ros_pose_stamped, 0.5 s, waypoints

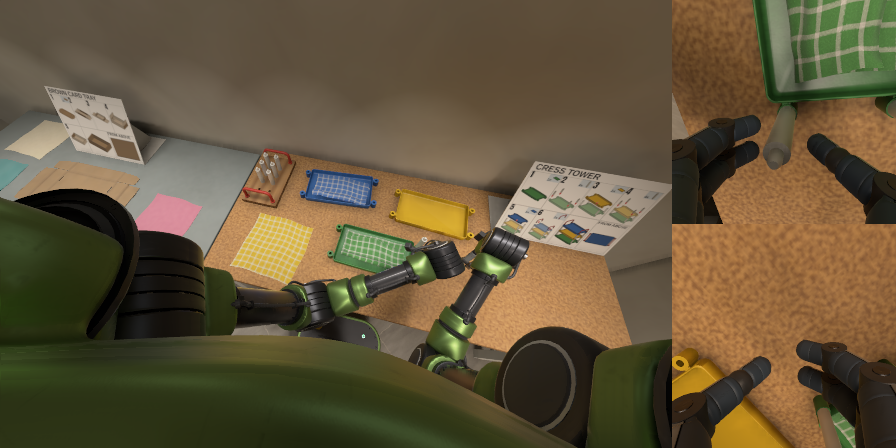R 437 -372 122, 1 0 -100, -82 57 0, 20, tips 0 -19 145, 12 18 146, -12 18 146. L 364 -215 100, -11 2 -99, 96 -26 -11, 37, tips 0 27 145, 12 -26 146, -12 -27 147. Base. Camera 95 12 846, 45 10 -89, 22 -97 0
right_pose: {position: {x: 0.4374, y: -0.3718, z: 0.1223}, orientation: {x: -0.462, y: 0.887, z: 0.001, w: 0.003}}
right_gripper: {position: 0.0198}
right_thumb: {thumb_x: 0.0000, thumb_y: -0.0189, thumb_z: 0.1453}
right_index: {index_x: 0.0115, index_y: 0.0182, index_z: 0.1465}
right_middle: {middle_x: -0.0115, middle_y: 0.0178, middle_z: 0.1463}
left_pose: {position: {x: 0.3641, y: -0.2149, z: 0.0998}, orientation: {x: -0.793, y: -0.607, z: 0.039, w: 0.040}}
left_gripper: {position: 0.0366}
left_thumb: {thumb_x: 0.0000, thumb_y: 0.0271, thumb_z: 0.1449}
left_index: {index_x: 0.0115, index_y: -0.0265, index_z: 0.1463}
left_middle: {middle_x: -0.0115, middle_y: -0.0267, middle_z: 0.1467}
base: {forward: 0.0000, left: 0.0000, turn_left: 0.000}

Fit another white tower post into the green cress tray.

right_pose: {position: {x: 0.4374, y: -0.3718, z: 0.1223}, orientation: {x: -0.462, y: 0.887, z: 0.000, w: 0.003}}
right_thumb: {thumb_x: 0.0000, thumb_y: -0.0190, thumb_z: 0.1453}
right_index: {index_x: 0.0115, index_y: 0.0178, index_z: 0.1464}
right_middle: {middle_x: -0.0115, middle_y: 0.0179, middle_z: 0.1462}
left_pose: {position: {x: 0.3670, y: -0.2097, z: 0.1461}, orientation: {x: -0.784, y: -0.618, z: 0.040, w: 0.039}}
left_gripper: {position: 0.0372}
left_thumb: {thumb_x: 0.0000, thumb_y: 0.0277, thumb_z: 0.1449}
left_index: {index_x: 0.0115, index_y: -0.0269, index_z: 0.1463}
left_middle: {middle_x: -0.0115, middle_y: -0.0268, middle_z: 0.1466}
base: {forward: 0.0001, left: 0.0002, turn_left: 0.000}
